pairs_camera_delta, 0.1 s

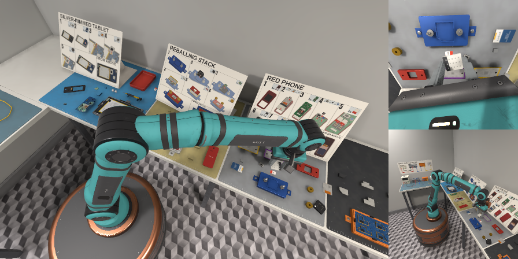R 346 146 776, -5 57 82, -98 -20 8, 41. Camera 780, 6 -57 -82

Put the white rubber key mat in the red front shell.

position x=-85 y=-25 z=+8 rotation rx=+1.0 ry=-9.3 rz=-12.5 grip=-4
